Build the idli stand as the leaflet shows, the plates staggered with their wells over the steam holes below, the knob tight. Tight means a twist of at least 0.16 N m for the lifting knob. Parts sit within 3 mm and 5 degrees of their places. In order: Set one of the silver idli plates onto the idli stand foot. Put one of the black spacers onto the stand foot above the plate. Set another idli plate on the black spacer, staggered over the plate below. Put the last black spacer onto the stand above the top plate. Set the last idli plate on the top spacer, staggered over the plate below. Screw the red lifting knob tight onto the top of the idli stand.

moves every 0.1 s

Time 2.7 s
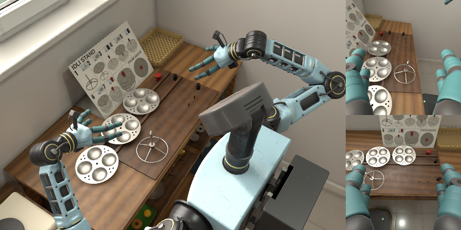C548 R526679476434564540551499586112t519434631i519566631m481566631r481434631e630680444 L440693417553534577584488448112t519566631i519434631m481434631r481566631e439722322

R501499499 L501499499t500499500i500501500m500501500r500499500
L499501497499499501500t500488500i500512500m500512500r500488500
L497504494497498503500
L495509490494495506500t500489500i500511500m500511500r500489500
L493513486491493509500t500489500i500511500m500511500r500489500
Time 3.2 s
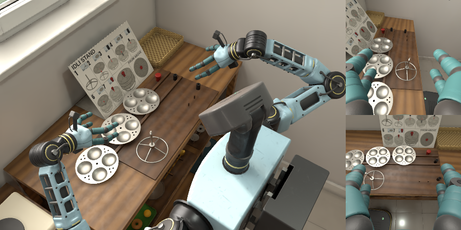C548 R526679477434564540551499586112t519434631i519566631m481566631r481434631e630680444 L439695416550539578586489451091t519553631i519446631m481446631r481554631e439722321

L492517482488491512500t500489500i500511500m500511500r500489500
L491520480486490514500t500489500i500511500m500511500r500489500
L492523478485489515500t500489500i500511500m500511500r500489500
L493524477484488516500t500489500i500511500m500511500r500489500
L494525476484488516500t500489500i500511500m500511500r500489500
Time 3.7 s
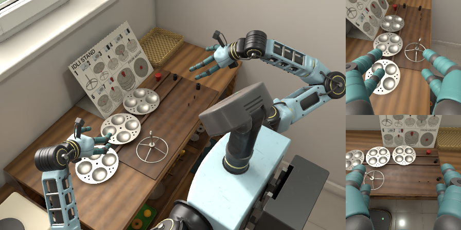C548 R526679476434564540551499586112t519434631i519566631m481566631r481434631e630680444 L435704408530560574593498464058t519536631i519462632m481462632r481538632e437719312

L496526476484488517500t500488500i500511500m500511500r500489500
L497528475484488516500t500488500i500512500m500512500r500488500
L499529474483488516500t500487500i500512500m500512500r500488500
L499531473483488516500t500487500i500513500m500513500r500487500
L500533472483488516500t500488499i500513499m500513499r500487499
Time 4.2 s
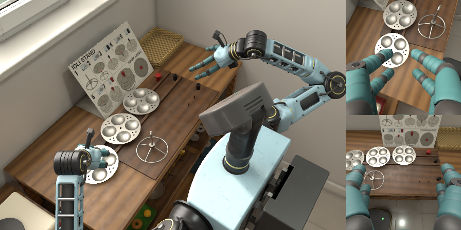C548 R526679476434564540551499586112t519434631i519566631m481566631r481434631e630679444 L433715399503578562597513479022t519517632i519478632m481478632r481522632e437715302

L500533472485488515500t500494499i500512499m500512499r500488499
L500531474487490514500t500496500i500506500m500506500r500494500
L500526477489492511500i500505500m500505500r500495500
L500520482491494508500t500496499i500505498m500505498r500495498
R500500499 L496514491493496503500t500490496i500514494m500514494r500486494
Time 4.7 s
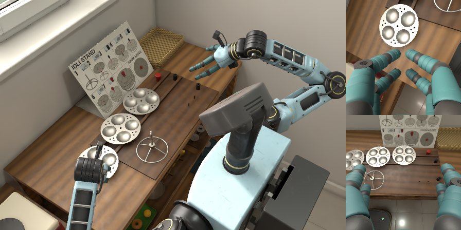C548 R526679476434564540551499586112t519434631i519566631m481566631r481434631e629679444 L432726390483586549596526487005t519510631i519489630m481489630r481511630e438713295

L490508502496499497500t500501500i500501500m500501500r500499500
L479508511498500493500t500503501e497507518
L468511516499500490500
L461515516499500491500
L459517515500499493500
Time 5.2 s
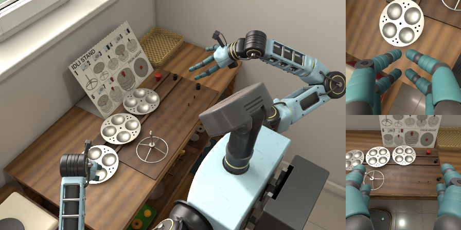C548 R526679477434564540551499586112t519434631i519566631m481566631r481434631e629680444 L423730394491589545598516487005t519511631i519490631m481490631r481510631e438715301

L465516511500499495500
L473514508501499497500
L482509505501499498500
L490505502
hold
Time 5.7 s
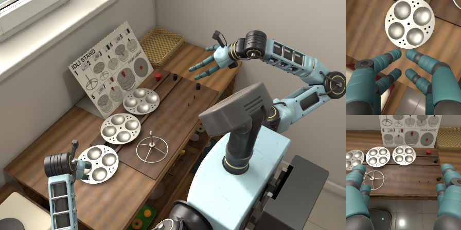C548 R526679476434564540551499586112t519434631i519566631m481566631r481434631e629680444 L414735397495589546599512488005t519511631i519489631m481489631r481511631e437716305

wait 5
L501499499
hold
hold
B500500499
B502497490
B505491474
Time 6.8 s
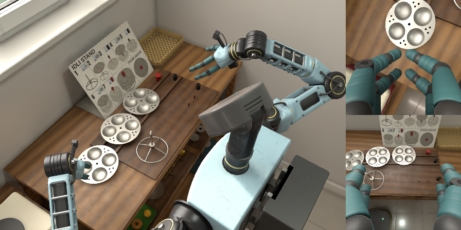C548 R527679477434564540551498586112t519434631i519566631m481566631r481434631e630680444 L414735398495589546598512487005t519511631i519489631m481489631r481511631e437716306

L501499500 B508485457
B510480443
B512477433
B512475428
R502499498 B512475429
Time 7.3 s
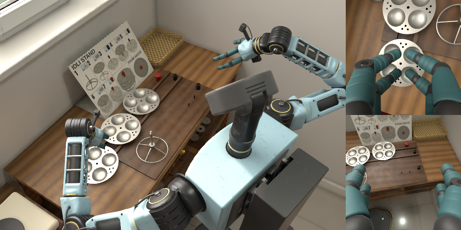C548 R551679488443564551566499575112t519434631i519566631m481566631r481434631e649680436 L426735431503589546595512470005t519511631i519489631m481489631r481511631e432716340

B511477435
B510481446
L499500498500500500500 B507486460
B504492477
hold
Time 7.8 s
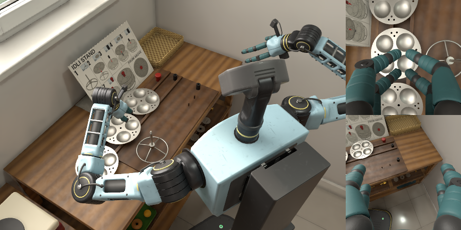C548 R581680496453564561579499561112t519434631i519566631m481566631r481434631e664680427 L447735465512589544587512452005t519511631i519489631m481489631r481511631e434716369

hold
hold
hold
hold
hold
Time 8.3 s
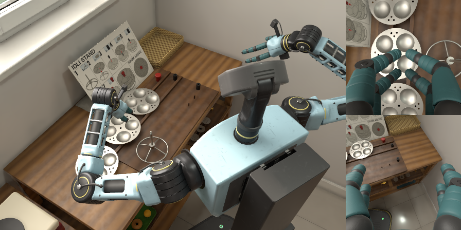C548 R580679495454564562579498561112t519434631i519566631m481566631r481434631e664680427 L446735464512589544587512452005t519511631i519489631m481489631r481511631e434716370

L501499499
hold
hold
hold
hold
R500498500499498503500t500512500i500488500m500488500r500512500 L496505503500500498500
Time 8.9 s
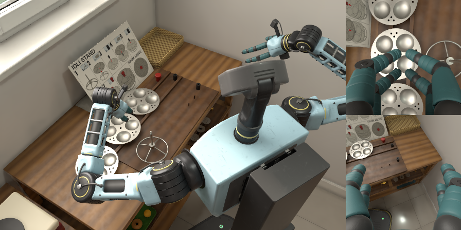C548 R580679495454564561579499561112t519434631i519566631m481566631r481434631e664680427 L447735464512589544587512452005t519511631i519489631m481489631r481511631e434716370

R499496501498496507500 L490511507500500495500
R497494504497494511500t500511500i500489500m500489500r500511500 L480519514499499492500
R496493505496493514500t500510499i500490499m500490499r500510499 L470525520499498490500
R493492506495491517500t500511500i500490500m500490500r500510500 L461530527499497491500
R491492506493490520500t500511500i500489500m500489500r500511500 L455534531499495493500
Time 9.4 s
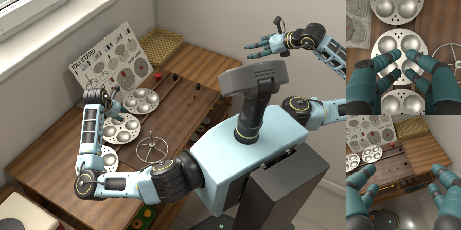C548 R579678497441559555574511566081t519452631i519549631m481549631r481451631e665682426 L439742470520588543588503453005t519511631i519489631m481489631r481511631e435717374

R488493506492488522500t500512500i500489500m500489500r500511500 L455536533499493496500
R485494505491488522500t500511500i500489500m500489500r500511500 L459536532498492499500
R482496504490488522500t500512500i500489500m500489500r500511500 L466533529498491501500
R480498503489488521500t500512500i500489500m500489500r500511500 L473529526499492503500
R476502501488488521500t500512500i500488500m500488500r500512500 L481523520499493503500
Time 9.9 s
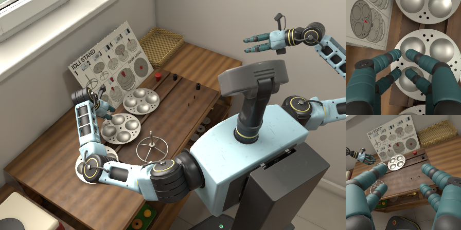C548 R573675499419545538556538574048t519470631i519534632m481534632r481466632e664685428 L425755482520588542592498461006t519511631i519489631m481489631r481511631e440716387

R472504499488488521500t500508500i500488500m500488500r500512500 L487517515500495503500
R467507498487488520500t500506500i500489500m500489500r500511500 L492510508
R463510496486488519500i500494500m500494500r500506500 L495505504500498502500
R457515493484488518500t500504499i500495499m500495499r500505499
R452519490483488517500t500501500i500498500m500498500r500502500
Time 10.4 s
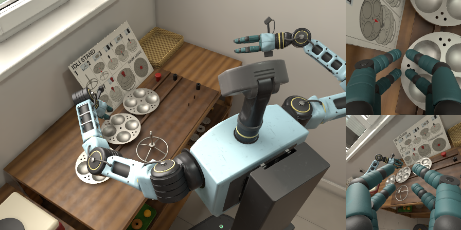C548 R560678498405527517530563572026t519480631i519521631m481521631r481479631e663687436 L421759486516589543594500465006t519511631i519489631m481489631r481511631e442715392

R446525487482489515500 L500499499
R441529485481490513500
R438534482481491510500
R437537480481493508500
R437540479482495505500
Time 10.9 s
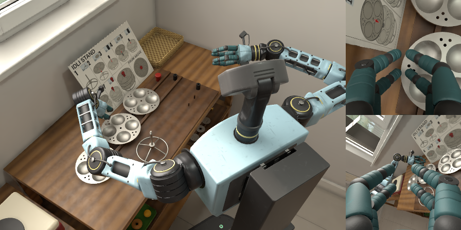C548 R538688493401511499509582557024t519480631i519520631m481520631r481480631e656687452 L421759487515589543594500465006t519511631i519489631m481489631r481511631e442715392

R438541478483496503500
R439543477483498500500
R440544476484500498500
R441545476484501496500
R441546475485503495500
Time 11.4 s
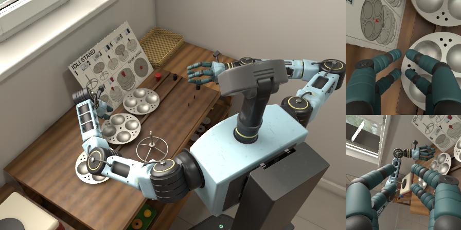C548 R514704486401509494506593537024t519480631i519520632m481520632r481480631e642689469 L421759487515589543594500465006t519511631i519489631m481489631r481511631e442715392

R443547475485504494500
R444548474485506492500
R445548474485508491500e444538521
R446549474486510489500e442539516
R448550474486512488500e440542509
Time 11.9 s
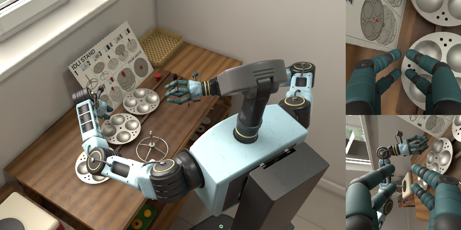C548 R494721479401516497515597520024t519480631i519520632m481520632r481480631e622702480 L421759487515589543594500465006t519511631i519489631m481489631r481511631e442715392

R450551475486514486500e439541504
R453551476486516485500
R456550478487518484500
R461546480489518484500
R466541482490518485500
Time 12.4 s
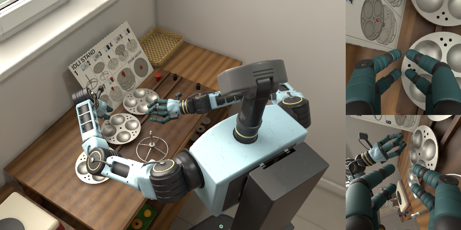C548 R474743470408537512536593495024t519480631i519520632m481520632r481480631e599716480 L421759486516589543594500465006t519511631i519489631m481489631r481511631e442715392

R474534485492516487500
R480527488494514489500
R486520491495512492500
R489516493496509493500
hold
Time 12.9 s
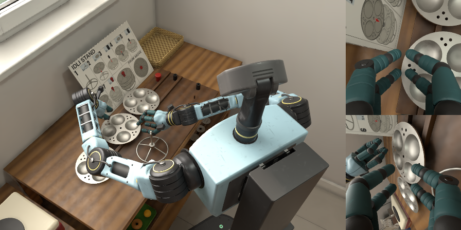C548 R466755466417551524547586480024t519480631i519520632m481520632r481480631e585722476 L421759486516589543594500465006t519511631i519489631m481489631r481511631e442715392

R497505498
R500501499500502499500
hold
hold
hold
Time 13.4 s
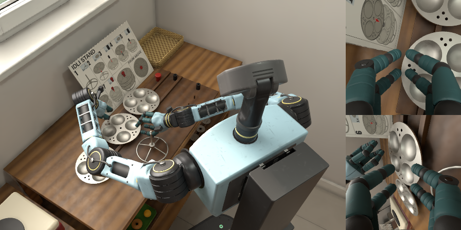C548 R465756466419553526548585477024t519480631i519520632m481520632r481480631e582723475 L421759486516589543594500465006t519511631i519489631m481489631r481511631e442715392

hold
hold
hold
R502499499 L502499500
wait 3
L502499499
hold
hold
L501505499
L501511499
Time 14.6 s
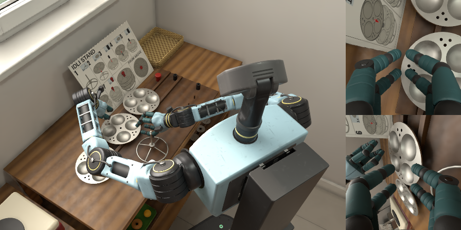C548 R465756466419553526548585477024t519480631i519520632m481520632r481480631e582723475 L421760487516589543594500465006t519511631i519489631m481489631r481511631e442715392

L501515499
L501514499
L501511500
L501509500
L500508500
